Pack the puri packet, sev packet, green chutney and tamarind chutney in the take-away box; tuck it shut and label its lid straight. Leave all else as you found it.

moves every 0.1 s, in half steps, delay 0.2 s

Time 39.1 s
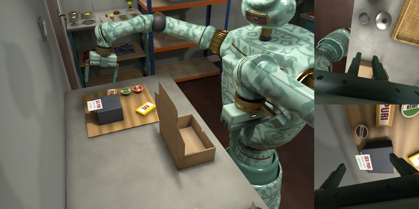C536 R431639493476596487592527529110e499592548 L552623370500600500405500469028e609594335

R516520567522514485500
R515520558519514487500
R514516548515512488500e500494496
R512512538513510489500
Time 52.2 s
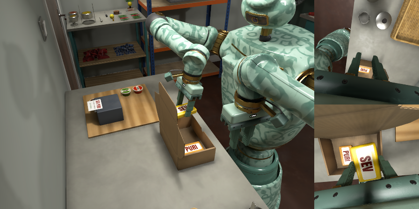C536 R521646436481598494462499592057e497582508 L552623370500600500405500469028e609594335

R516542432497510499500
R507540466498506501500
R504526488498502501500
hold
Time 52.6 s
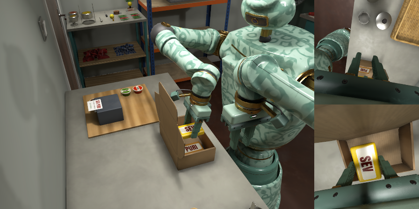C536 R525654418481598495471499596057e503586486 L552623370500600500405500469028e609594335

hold
hold
R500522500498500501500
R500546500
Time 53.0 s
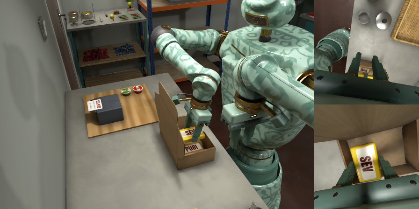C536 R525656418480598495472500596057e503588484 L552623370500600500405500469028e609594335

R500558500
R502560499
R502550499
R500534500497500499510
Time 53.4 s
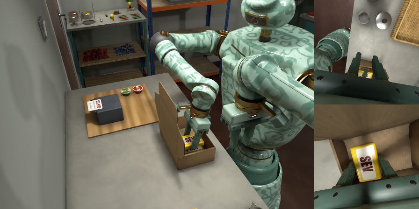C536 R525667417480598494472500596057e502593483 L552623370500600500405500469028e609594335

R501516502
R501504502500500500500
hold
hold
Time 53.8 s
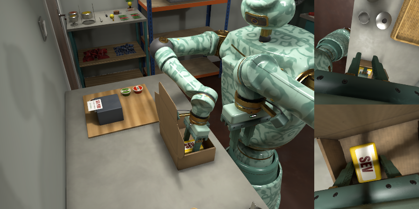C536 R525673417480598493472501596067e501599482 L552623370500600500405500469028e609594335

hold
R501472502e500486506
R500444506500500500506e500468513
R494420525501502502500e497446531
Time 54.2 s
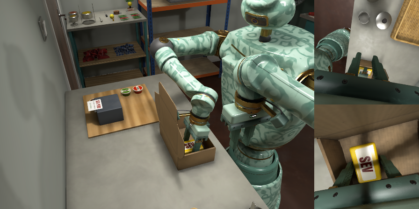C536 R525673417480598494472500596067e501599482 L552623370500600500405500469028e609594335

R486410550501504502500
R477424581501504502500
R470450605501506502500
R467470619501508504500
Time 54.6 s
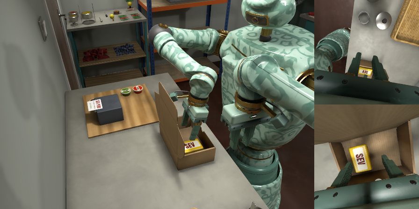C536 R523655425479598494473501596073e501588489 L552623370500600500405500469028e609594335

R464480622501508504500e486488624
R459486620501508504500e492504629
R453488620501508504500
R444490614501508504500
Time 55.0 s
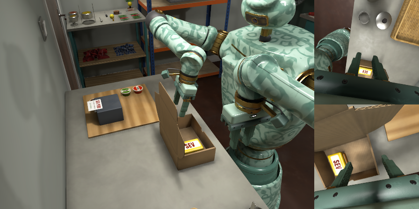C536 R515649450477597494478501598073e497581514 L552623370500600500405500469028e609594335

R436492611501508504500
R428494605501508504500
R422496601501508504500
R416498597502508506500
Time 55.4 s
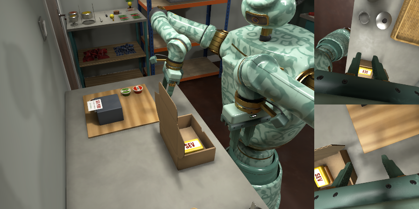C536 R501646474473596495484501599073e500585544 L552623370500600500405500469028e609594335

R411498595502508506500
R408498591501508504500
R405500588501508504500
R402502587502508506500
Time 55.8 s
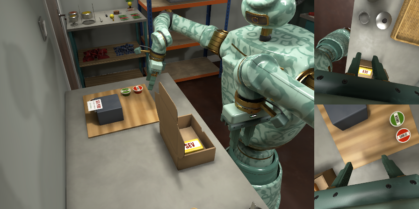C536 R483646495470595496489500599073e509595567 L552623370500600500405500469028e609594335

R404504587500508506500
R410518580500508504500
R420534572501508504500
R448544549501504504500
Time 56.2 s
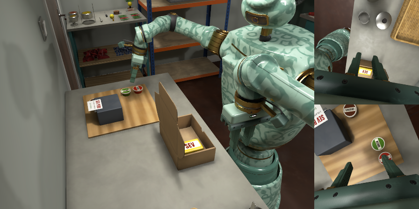C536 R462647514467595498495501600073e517602576 L552623370500600500405500469028e609594335

R477544524
R493528509
hold
hold
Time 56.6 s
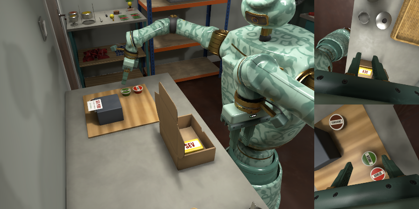C536 R452655522466594499497500600073e518606578 L552623370500600500405500469028e609594335

hold
R503524501500502500500
R501550504
R501566504
R503568501
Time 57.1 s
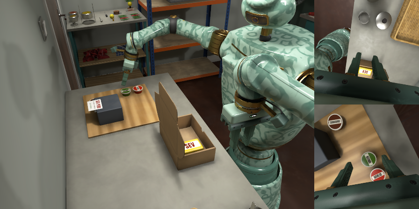C536 R452658522466594499498500600073e518606578 L552623370500600500405500469028e609594335

R502556499
R502540499
R501520502
R501506502
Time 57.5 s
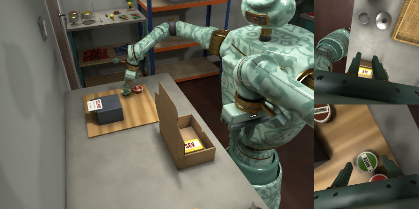C536 R452672523466594500498500600073e518609578 L552623370500600500405500469028e609594335

hold
R502498499498500501477
hold
hold
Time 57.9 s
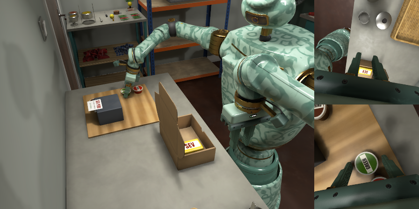C536 R452675523466594500498500600073e518610578 L552623370500600500405500469028e609594335

hold
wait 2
R503472497
R509442490
R527418475502496499500
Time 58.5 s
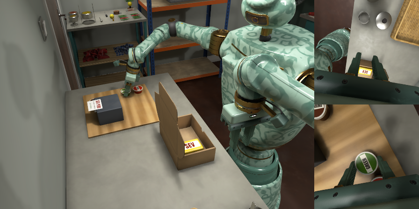C536 R452675523466594499498500600051e518610578 L552623370500600500405500469028e609594335

R544404458502492499500e497474499
R560404442500490500500e490468491
R571414431500490500500
R580434422502490499500
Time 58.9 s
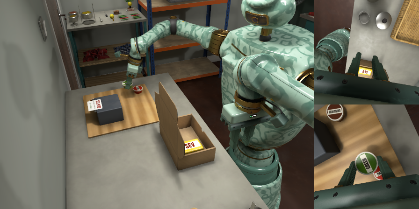C536 R458658517466594498495500600051e518606578 L552623370500600500405500469028e609594335

R585454413502490499500
R589470405502490499500
R591484405500490500500
R592496402499490498500
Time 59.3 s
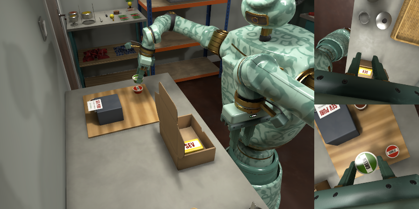C536 R475644501466594496488500599051e513599572 L552623370500600500405500469028e609594335

R591504400499492498500e454442400
R586512398500492500500e456444382
R578518394500492500500
R567524388499492498500
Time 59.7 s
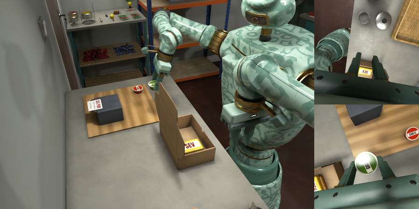C536 R494642479466594494481499598051e503588554 L552623370500600500405500469028e609594335

R555530384499492498500
R540538383497492499500
R523542389497494499500
R511538413e497536411
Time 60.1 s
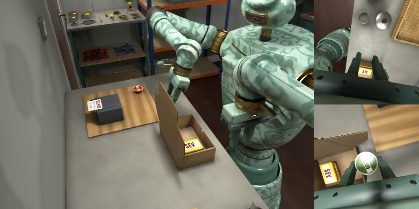C536 R509647455466594493476498597051e497580523 L552623370500600500405500469028e609594335

R501528440497496499500
R499516468
hold
R502500499
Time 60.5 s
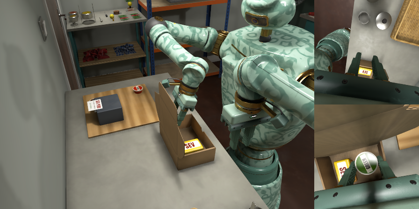C536 R512655436467594492473499596051e497586503 L552623370500600500405500469028e609594335

hold
R500502500
R502518499
R504536500500498500500
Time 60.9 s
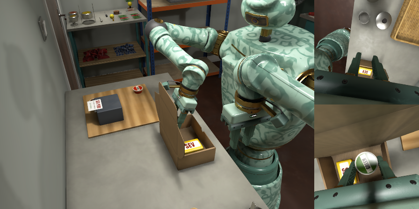C536 R512656435467594491472500596051e496587502 L552623370500600500405500469028e609594335

R503554501
R500564500
R502562499
R503552501498500501500
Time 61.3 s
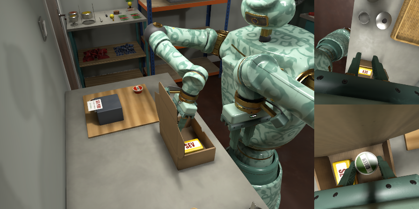C536 R512663435467594491471500596051e495592501 L552623370500600500405500469028e609594335

R503538501
R501526502500500500510
R500512500
hold
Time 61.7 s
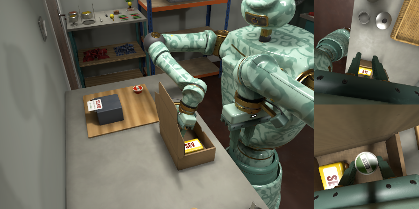C536 R512675435467594490471500596051e494600499 L552623370500600500405500469028e609594335

hold
hold
hold
R501474502
R501444502
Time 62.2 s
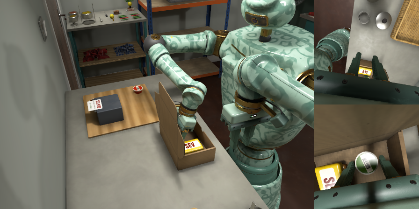C536 R512677435467594490472500596061e494601499 L552623370500600500405500469028e609594335

R500412500e506446517
R500388500
R500376506
R501378519500502500504
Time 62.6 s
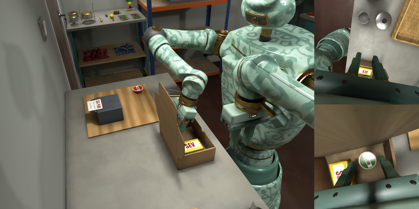C536 R512662435467594490471500596061e495594501 L552623370500600500405500469028e609594335

R499398554499508498500
R496424589500514496500e514452595
R495456615500518496500e508480614
R491484627500520496500e510500626
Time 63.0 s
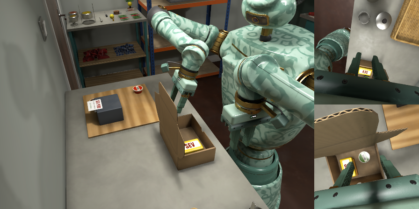C536 R511638443467594490475501597065e499576511 L552623370500600500405500469028e609594335

R481500628500522496500
R470506626502522493500
R445508612502524493500
R421510597502526495500
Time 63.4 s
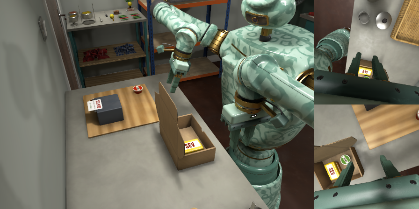C536 R508635469470595494489503599065e502575538 L552623370500600500405500469028e609594335

R400514575500526496500
R388516556500524496500
R379516541503524497500
R375518531503522497500
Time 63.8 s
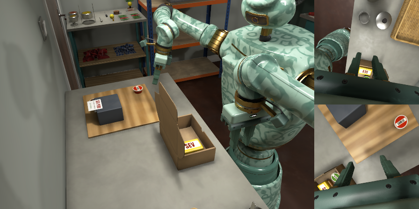C536 R489637488474596499508504600065e508586561 L552623370500600500405500469028e609594335

R374518523502522499500
R373518519500520500500
R370518518502520499500
R370518518502520499500
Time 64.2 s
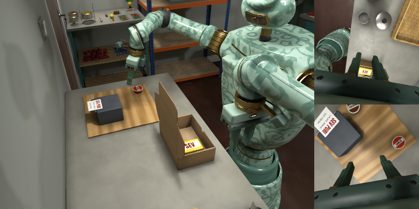C536 R463640494477597504524502597065e505591560 L552623370500600500405500469028e609594335

R372518517500520500500
R377520518500520500500
R388532516502518499500
R400544513503516501500
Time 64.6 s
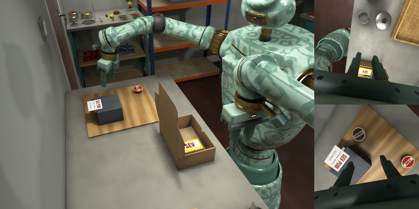C536 R435644498480598507538501593065e498594547 L552623370500600500405500469028e609594335

R431550509501510502500
R464550507501506502500
R487536505
hold
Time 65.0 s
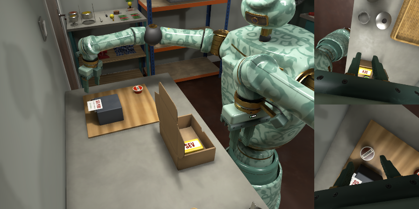C536 R417653500483598509547500588065e492600528 L552623370500600500405500469028e609594335

hold
R501500502501500502500
hold
hold
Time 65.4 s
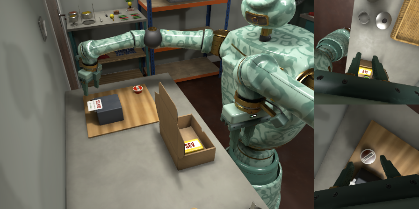C536 R416656500482598510547500588065e492603526 L552623370500600500405500469028e609594335

R501524502
R501550502
R501566502
R503568501
